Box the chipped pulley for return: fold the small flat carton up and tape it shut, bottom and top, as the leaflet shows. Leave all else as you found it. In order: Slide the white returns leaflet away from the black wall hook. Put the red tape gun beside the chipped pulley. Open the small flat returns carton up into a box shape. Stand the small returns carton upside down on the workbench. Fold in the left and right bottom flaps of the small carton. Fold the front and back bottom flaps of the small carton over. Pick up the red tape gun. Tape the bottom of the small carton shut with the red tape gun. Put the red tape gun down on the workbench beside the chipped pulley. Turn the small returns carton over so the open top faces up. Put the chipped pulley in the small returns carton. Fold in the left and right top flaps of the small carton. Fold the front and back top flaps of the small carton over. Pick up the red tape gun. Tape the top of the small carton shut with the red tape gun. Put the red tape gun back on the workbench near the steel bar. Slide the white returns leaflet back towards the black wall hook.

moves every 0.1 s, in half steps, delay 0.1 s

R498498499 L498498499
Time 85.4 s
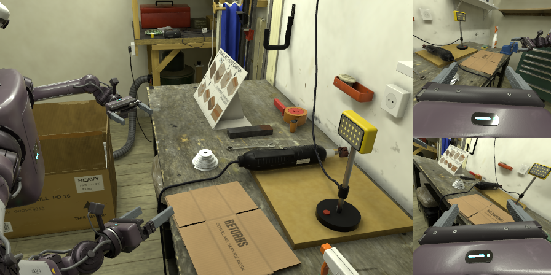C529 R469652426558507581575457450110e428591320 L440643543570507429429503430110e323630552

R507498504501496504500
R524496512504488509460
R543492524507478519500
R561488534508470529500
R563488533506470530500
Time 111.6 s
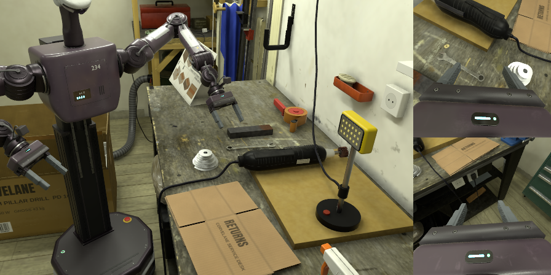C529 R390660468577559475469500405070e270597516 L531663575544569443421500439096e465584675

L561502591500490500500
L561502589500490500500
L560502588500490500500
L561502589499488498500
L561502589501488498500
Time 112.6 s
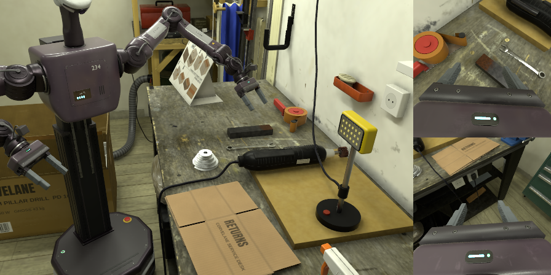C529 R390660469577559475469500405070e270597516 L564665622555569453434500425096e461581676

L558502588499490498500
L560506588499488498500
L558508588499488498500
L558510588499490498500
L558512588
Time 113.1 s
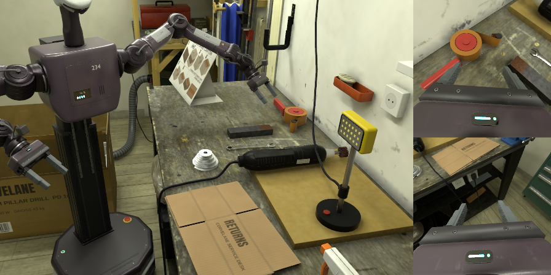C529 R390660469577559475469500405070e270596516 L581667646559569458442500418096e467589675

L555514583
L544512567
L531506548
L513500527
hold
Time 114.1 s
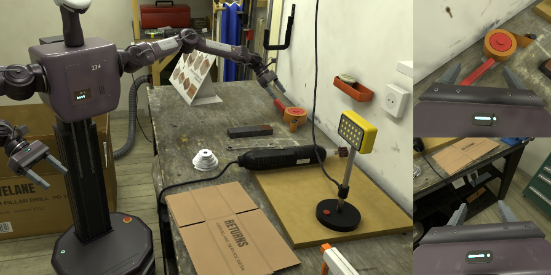C529 R390660469577559475469500405070e270596516 L596670667561568459444500417096e479604669

L496498501e499508504
Le500512500
hold
Le502514499
hold
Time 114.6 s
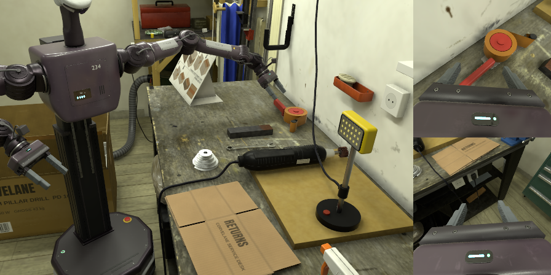C529 R390660469577559475469500405070e270596516 L596671667561568459444500417096e479607669

Le503514497
hold
Le505512495
hold
Le505510495
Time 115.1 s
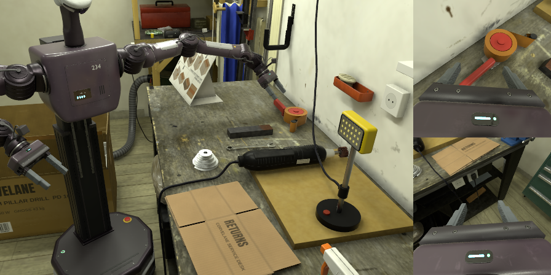C529 R390660469577559475469500405070e270596516 L596671667561568459444500417096e479609669

hold
Le506512492
hold
hold
Le506506492
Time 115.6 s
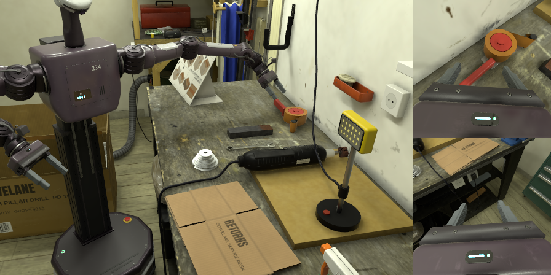C529 R390660469577559475469500405070e270597516 L596670667561568459444500417096e480611668

hold
hold
L507514496500498500500
L518528489500496500500
L523538486
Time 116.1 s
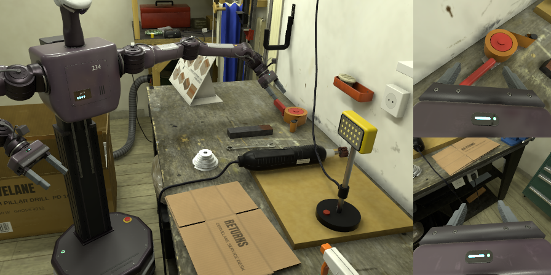C529 R390660469577559475469500405070e270597516 L597673666561568460445500417096e482613665

L526542487500498500500
L520544489
L508538492
L497530497
L489522499
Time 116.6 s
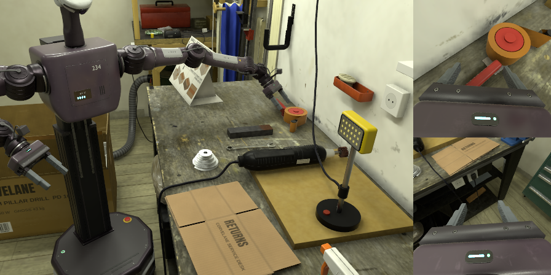C529 R390660469577559475469500405070e270597516 L603685663561569460446500416096e487619658

L483514498
L478506495
L471500493
Re501502496 L460500488e463472549
L450498482e454480553
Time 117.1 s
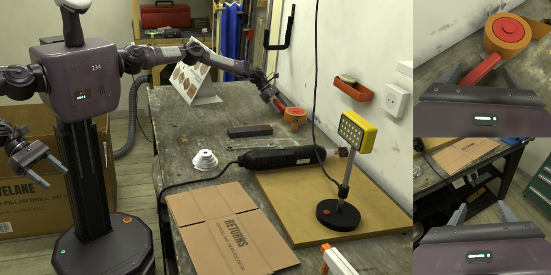C529 R390660469577559475469500405070e270597516 L598688662562568460446500416096e483615664

L440500475e444484556
L441500472e453486548
L449498470e460490535
L452498467
L455496464
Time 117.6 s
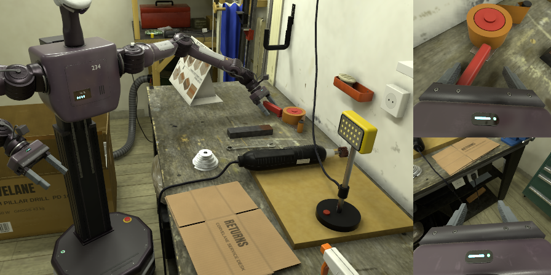C529 R390660469577559475469500405070e270596516 L585688656562568461446500416096e470611678

L457496464
L464496464
L471498468
L483498482
hold
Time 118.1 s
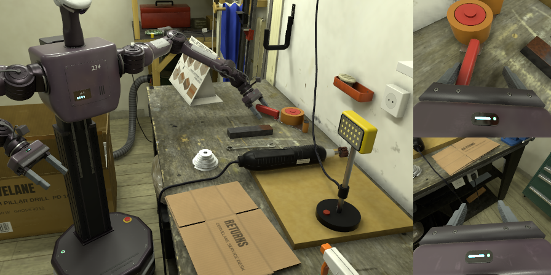C529 R390660469577559475469500405070e271596516 L575688647562568461446500416096e463608683

hold
hold
hold
L496494499
hold
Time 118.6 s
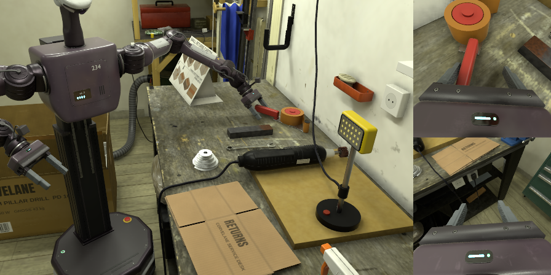C529 R390660469577559475469500405070e271596516 L574688646561568460446500416096e462608683

hold
hold
L503498505503502503500
L511498510506506509482
L519500516510512514500
L527500518513514517460
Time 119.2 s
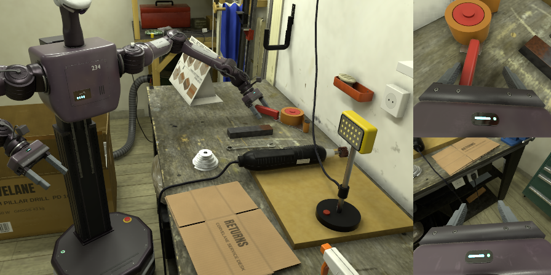C529 R390660469577559475469500405070e271596516 L576688647557572461443500418096e467608680

L540502502509510512460
L547504481504506507460
L539502477503502503465
L524500481
L510498491
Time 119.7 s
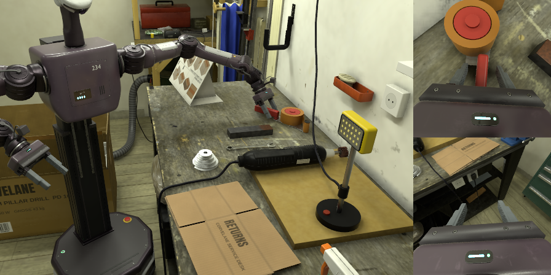C529 R390660469577559475469500405070e270596516 L586689646547579461437499422057e479611670

L499496498499500498500
hold
L498498501500500500460
L500498500500500500460
L498498499500500500464
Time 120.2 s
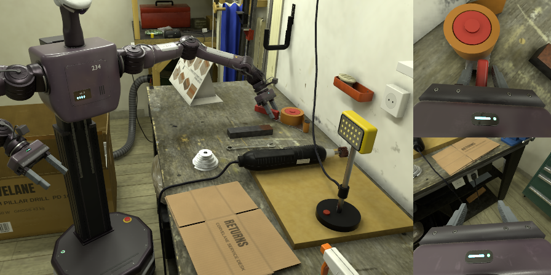C529 R390660469577559475469500405070e270596516 L588689644548579461437500422029e480612668

hold
hold
hold
R498494499 L496494501
R498482499e499486498 L498480501e501486498
R496466501e499472498 L498462501e501470498
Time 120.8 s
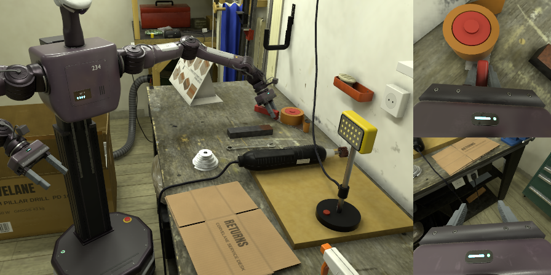C529 R390659469577559475469500405070e270596516 L588689644548579461437500422022e480612668

R496454501e500460500 L499446498e498458501
R494456500e499462498 L498444499e497460503
R494460500e501464498 L494450502499500496500e497462503
R496458499e501462496 L500448500e499458502
R498466501e502460493 L498462501e501458498
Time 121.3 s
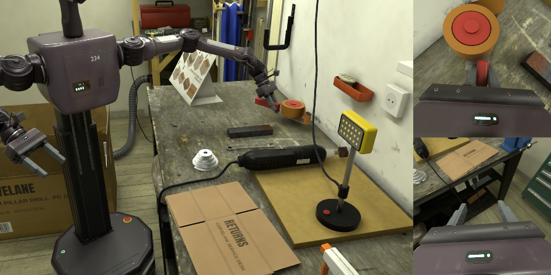C529 R390648468577559475469500405070e270586517 L588677644547579462437500422022e480602668

R498480501e504470491 L498476501e503470497
hold
hold
hold
L496492501499500496500
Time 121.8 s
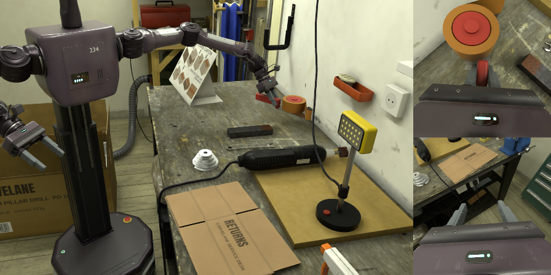C529 R390644468577559475469500405070e270580516 L588673644547579462437500422022e480596668

hold
L496484491
L491474473
L487458450499504498500
L482444432499510498500
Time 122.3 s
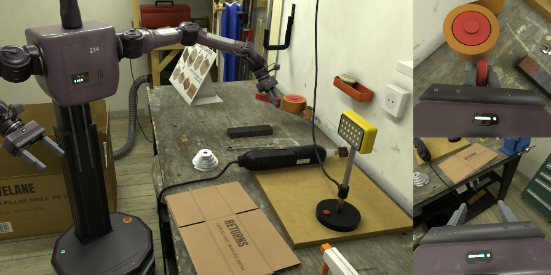C529 R391643469577559475469500405070e270580516 L587670641548579462437500422022e479595669

L481438418499514498500
L481440414499514498500
L480448410499514498500
L479458406498514499500
L476470403498516499500
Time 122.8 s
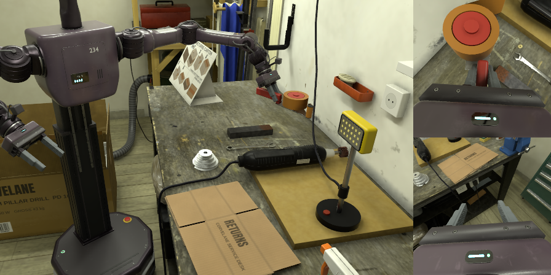C529 R390644468577559475469500405070e270580516 L583657620543580458429501429022e480594668

L476482401499516498500
L478488400499514498500
L477492398498514499500
L477494398497514497500
L477494398497514497500
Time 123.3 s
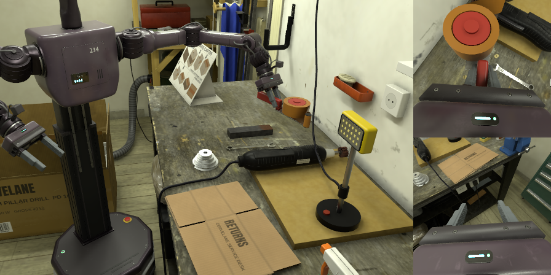C529 R390644468577559475469500405070e270580516 L577654590536580451419500441022e487596659

L476494401497514497500
L476494401497514497500
L476494401498514499500
L478492400498514499500
L478492400497514497500
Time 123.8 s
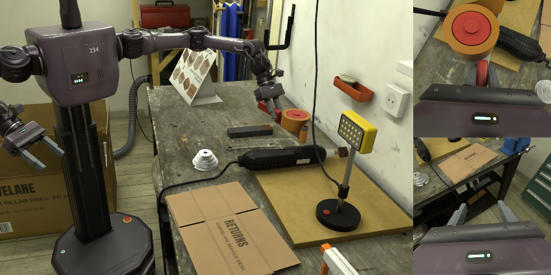C529 R390643469577559475469500405070e270580516 L572654565530579447413500451022e492597648

L476492403497514497500
L478492417497512497500
L483494436497510497500
L490494463
L495494487
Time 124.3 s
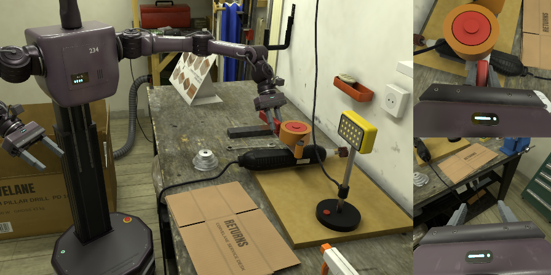C529 R390644468577559475469500405070e270580516 L567654540524579443407501463022e497599632

hold
hold
hold
B500498501
B500494504
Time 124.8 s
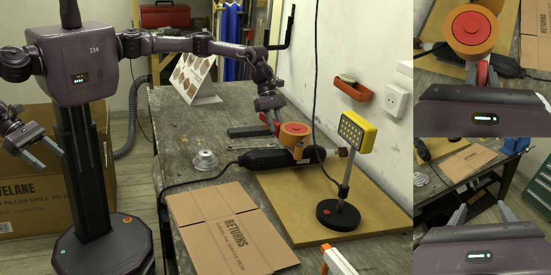C529 R390643469577559475469500405070e270580516 L567653539524579443407501462022e497599632

B501488510
B501482515
B502477520
B502471525
B503466530
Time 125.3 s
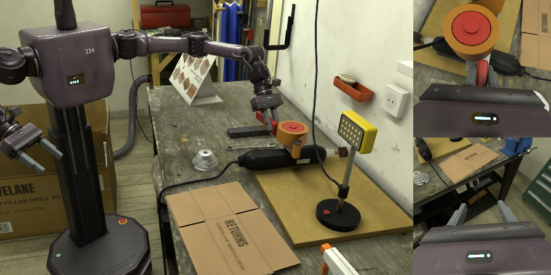C529 R391643464578559478473500404070e268580507 L564654543526579444409501458022e490599632

B503461534
B504456538
B504452542
B505448546
B506444548
